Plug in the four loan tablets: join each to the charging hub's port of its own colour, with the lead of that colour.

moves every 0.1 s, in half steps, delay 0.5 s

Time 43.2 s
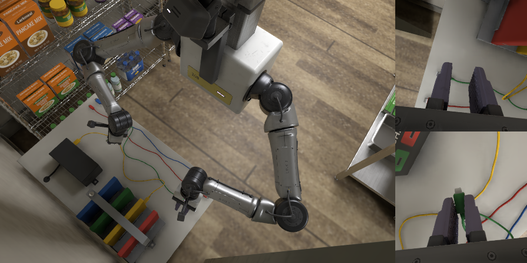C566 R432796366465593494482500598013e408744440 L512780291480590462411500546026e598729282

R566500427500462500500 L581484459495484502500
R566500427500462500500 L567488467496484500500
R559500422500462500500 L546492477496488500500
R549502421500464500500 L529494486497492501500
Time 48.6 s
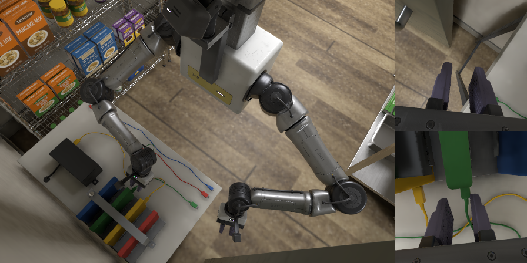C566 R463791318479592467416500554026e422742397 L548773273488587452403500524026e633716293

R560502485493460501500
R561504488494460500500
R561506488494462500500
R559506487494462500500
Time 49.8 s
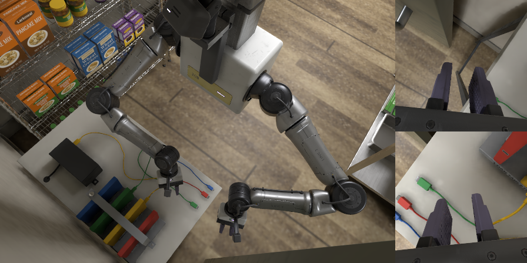C566 R500792311513586450403500474030e431741385 L548773273488587452403500524026e633716293

R530538484503462503500
R526532489503462503500e531478465
R524522494504468501500e532432448
R509512495504478501500e533398440
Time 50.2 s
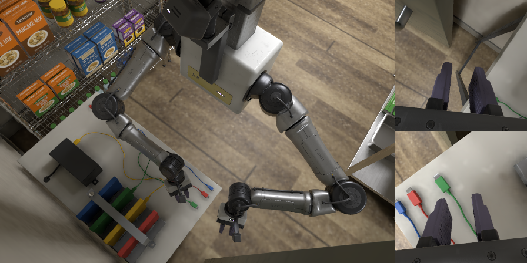C566 R510799307526586457415500448030e438740379 L548773273488587452403500524026e633716293

R496504494501490503500e523422460
hold
R499502504
hold
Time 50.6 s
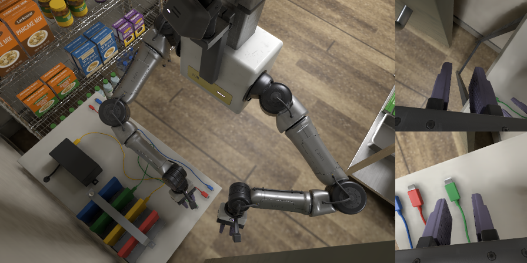C566 R516806304535588467431500427030e444734371 L548773273488587452403500524026e633716293

R503502499
R513512501500498500500e517500490
R526526506500494500500e534490479
R528536505500492500500e558464463
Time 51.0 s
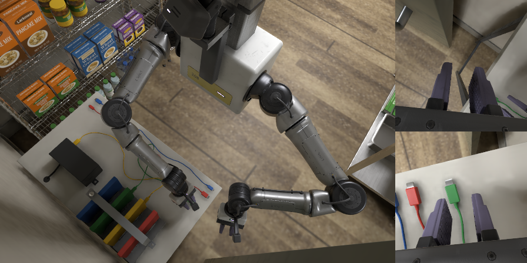C566 R515806304535588469434500424030e447724366 L548773273488587452403500524026e633716293

R516536502e580436452
R501524498e556454468
R494514498e518490492
R497510503e497512503
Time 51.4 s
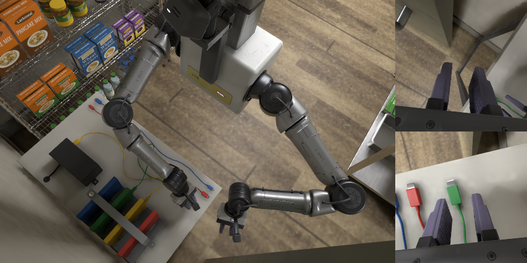C566 R518809304536588470436500423030e450723364 L548773273488587452403500524026e633716293

Re494508504
hold
R501500498500500500470
L500500500
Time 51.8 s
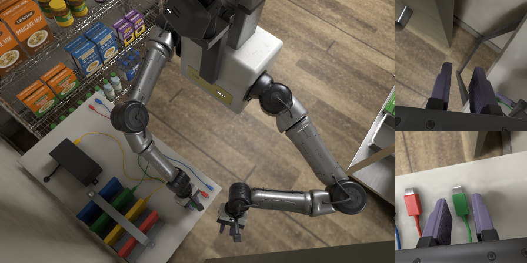C566 R520814304537588470437500422030e461716358 L548773273488587452403500524026e633716293

R500500500
hold
hold
hold
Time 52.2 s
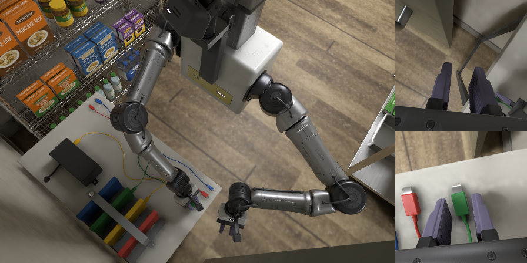C566 R520815304537588471438500422030e460717358 L548773273488587452403500524026e633716293

hold
hold
hold
hold
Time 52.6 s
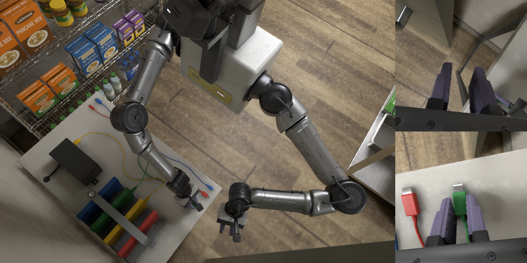C566 R520815304537588471438500422017e460717358 L548773273488587452403500524026e633716293

R497486501e488496504
R494468504e473490509
R486438509500506500500e450474517
R479416515500516500500e442450520
R462410524500526500500e439440523
R449420531500534500500e430448534 Le499492497
R431444543500538500500
R420466550500540500500
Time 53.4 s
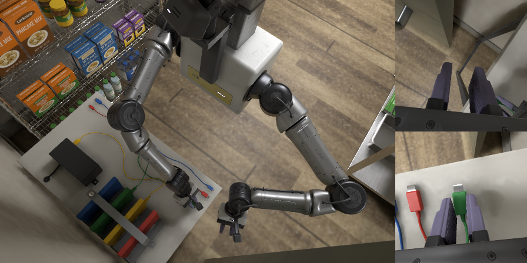C566 R518808305536588470436500423017e455715360 L548773273488587452403500524026e633716293

R412486553500540500500
R409496554501540498500
R409500556501540498500
R409502556500540500500
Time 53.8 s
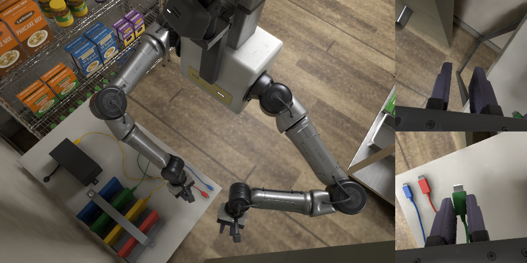C566 R508792312528588462421499439017e440704367 L548772273487587452403500525026e633715293

R409502556500540500500
R409502554500540500500
R409502556502540501500e452504576
R409500556502540501500
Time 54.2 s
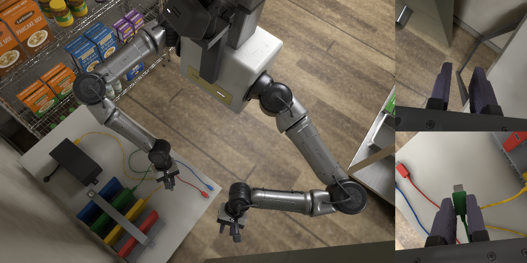C566 R490790323517588456407500464017e423707382 L548773273488587452403500524026e633715293

R407500555500538500500
R409502556500540500500
R410502557500540500500
R409500556500540500500
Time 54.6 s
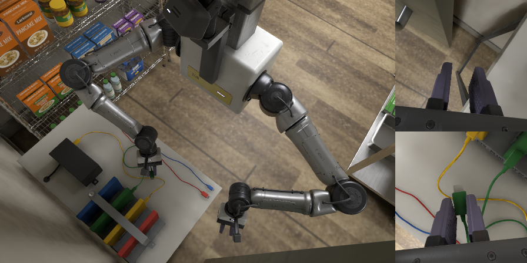C566 R471790335504588453400500493017e411710399 L548773273488587452403500524026e633715293

R409502556500538500500
R407508553502540501500e483494575
R409522545502540501500
R413536530499538502500
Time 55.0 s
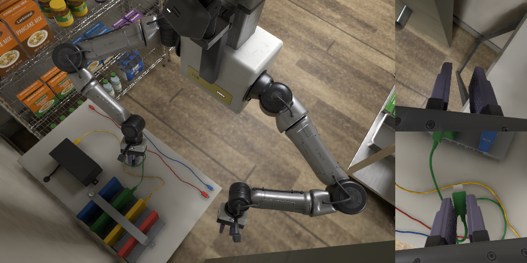C566 R452790347490588454402500521017e403711417 L548773273488587452403500524026e633715293

R431550511500530500500
R455554495500522500500
R475544486500512500500
R489528489
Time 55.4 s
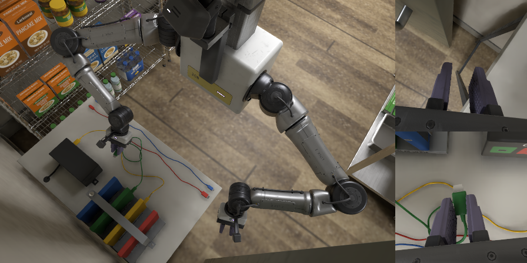C566 R432792358478588459412500548017e400711433 L548773273488587452403500524026e633715293

R495512496
hold
hold
hold
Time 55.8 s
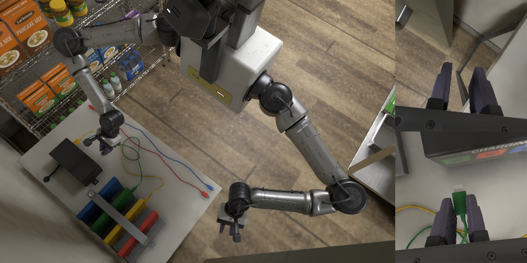C566 R422802358471588463422500562017e400717434 L548773273488587452403500524026e633715293

R496502494
R492502488
R491502486
R491502486
R490502487
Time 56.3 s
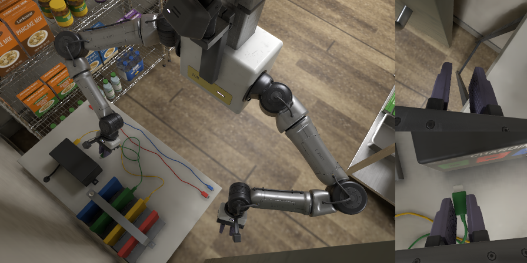C566 R421804357471588463422500562017e400718434 L548773273488587452403500524026e633715293

R490500487
R491498490
R493498491
R492500493
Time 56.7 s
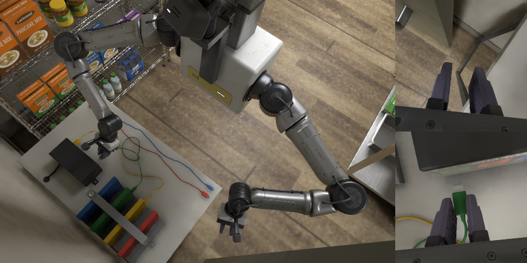C566 R420804355471588463422500562017e401718432 L548773273488587452403500524026e633715293

R495500491
R493500491
R492500488
R489500485
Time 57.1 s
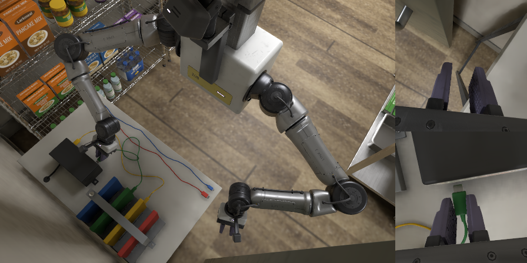C566 R418804353471588463422500562017e401718431 L548773273488587452403500524026e633715293

R488500482
R486500481e502494484
R488500482
hold
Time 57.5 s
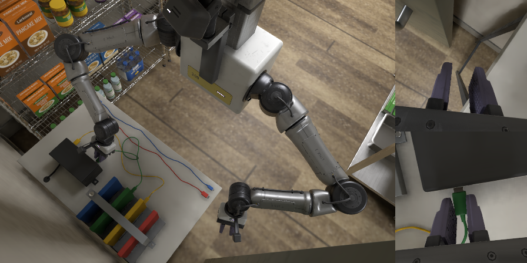C566 R416804352471588463422500562017e401717430 L548773273488587452403500524026e633715293

R488498482
hold
hold
R494498489497500503513
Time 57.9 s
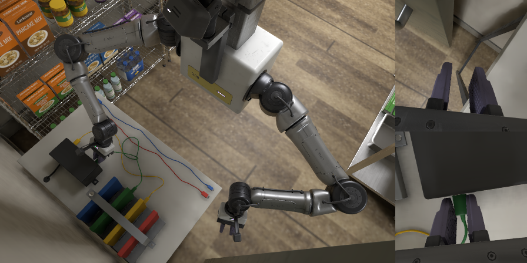C566 R416804351472589464422500562017e401716428 L548773274488587452403500524026e633715293

R499498497
R501498498
hold
R502500501
hold
R503492503
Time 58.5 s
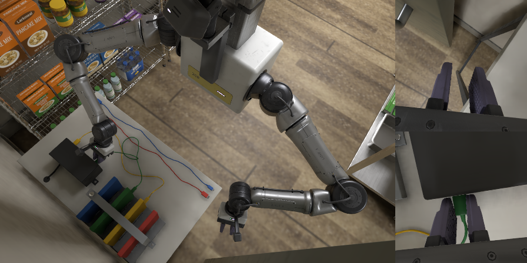C566 R416804351472589464422500562017e401716428 L548773273488587452403500524026e633715293

R503484508499502502500
R505470519497508501500
R506462533497514501500
R501464546497524501500
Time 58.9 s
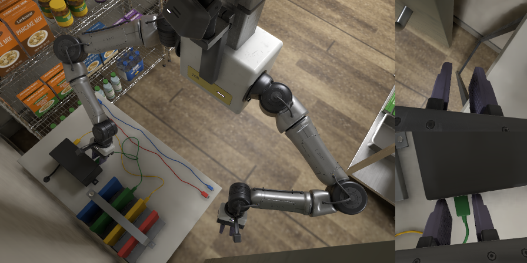C566 R416804350471588463422500562030e401717428 L548773273488587452403500524026e633715293

R496476554497532503496
R491486559497536503500
R489494560499536504500
R486498561499536504500
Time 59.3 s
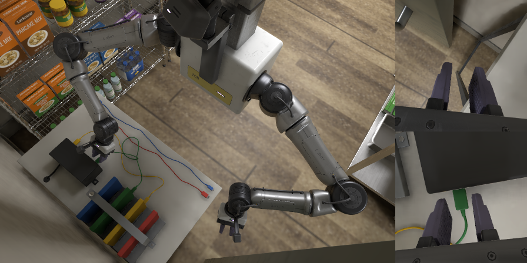C566 R417800353469588463424500565030e400714433 L548773273488587452403500524026e633715293

R484500561499536504500
R486504561499536502500
R486504561500536500500
R485504563500538500500e502500533
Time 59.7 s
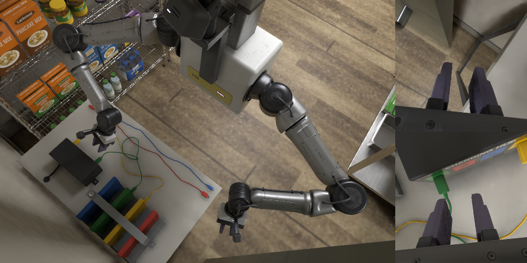C566 R416795365460586470440501580030e399715442 L548773273488587452403500524026e633715293

R485506563500538500500
R486506561501536498500
R486504561501536496500
R486504561501536496500
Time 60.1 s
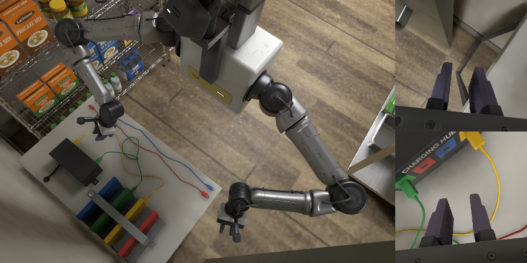C566 R413795377452585480463500593026e400717450 L548773273488587452403500524026e633715293

R486506561500536496500
R486510561500536496500
R483512560500536494500
R480516556499536491500
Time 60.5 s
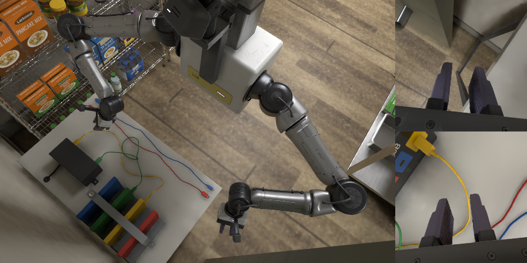C566 R410796390449586494489501599026e400716457 L548773273488587452403500524026e633715293

R478518554497536490500
R475522550497536492500
R473526545497538492500
R475528535495536491500
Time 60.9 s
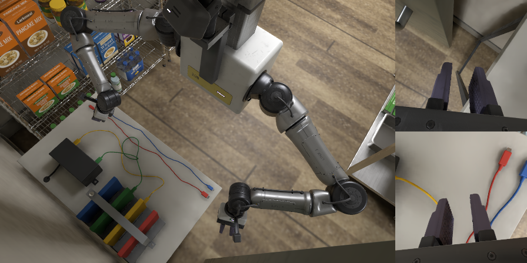C566 R407797403452587507515501599026e402716466 L548773273488587452403500524026e633715293

R479524526495534491500
R484518517497528492500
R490512509498520495500
R494506504497510497500
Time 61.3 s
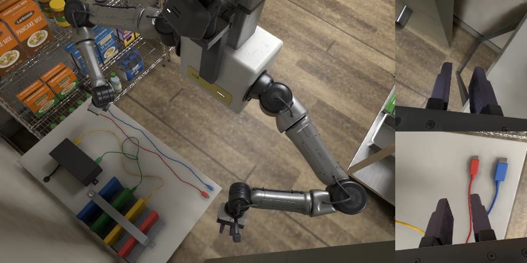C566 R403802414461590517541501591026e404716474 L548773273488587452403500524026e633715293

hold
R500500500500500500500
hold
R500502500
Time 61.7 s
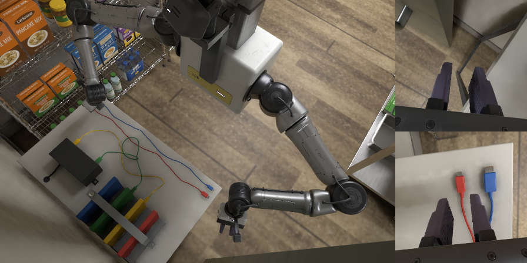C566 R398806419470593522560500580026e405716476 L548773273488587452403500524026e633715293

R493514508
R485528511500498500500e499504493
R486536509e496504488
R492536503500498500500
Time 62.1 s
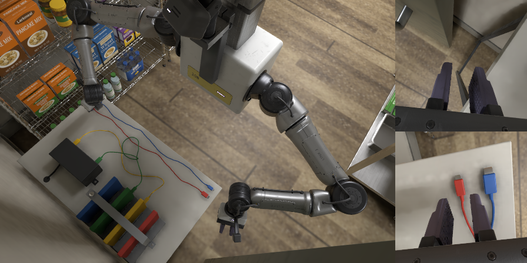C566 R398807420472593522562500578026e405716476 L548773273488587452403500524026e633715293

R497528501
R499518502
R499508502
hold
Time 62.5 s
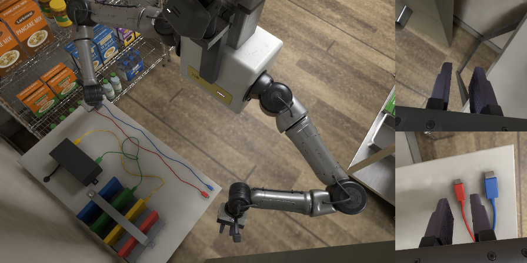C566 R396811421472593522562500579026e404717475 L548773273488587452403500524026e633715293

R500502500500500500474
hold
hold
hold
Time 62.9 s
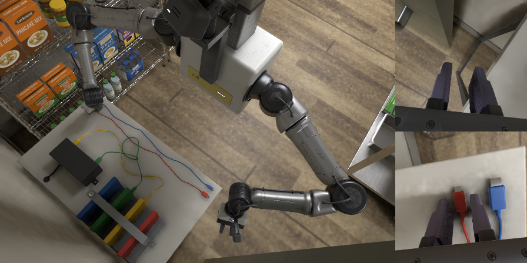C566 R396816421472593522561500579026e404719473 L548773273488587452403500524026e633715293

hold
hold
hold
hold
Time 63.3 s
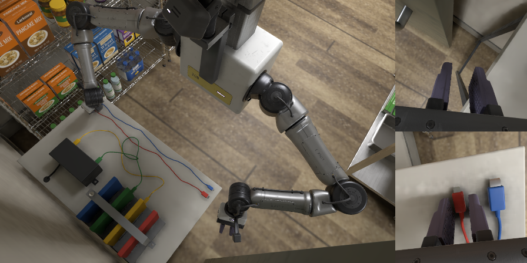C566 R396816422472593522561500579014e404719473 L548773273488587452403500524026e633715293

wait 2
R501488496
R505468493499498502500
R512432487500494500500
R521408480500488500500
R537404461500478500500
R553420444500470500500
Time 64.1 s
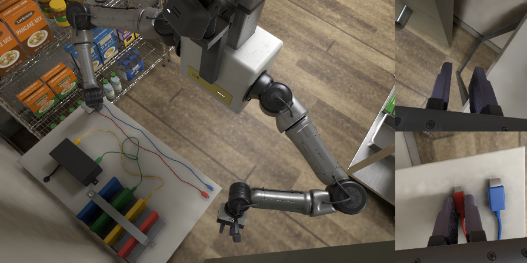C566 R396815421472593522561500579013e404718473 L548773273488587452403500524026e633715293

R565448425500468500500
R573472415502468501500e476504419
R577488410502466501500
R577496410500466500500
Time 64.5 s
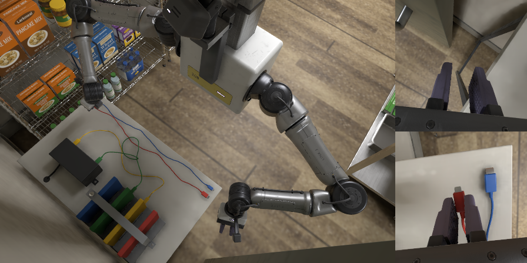C566 R400798417470593519554501584013e405713478 L548773273488587452403500524026e633715293

R577502410499466497500
R577502410501468498500
R577500410500468500500e504516383
R577500410500466500500
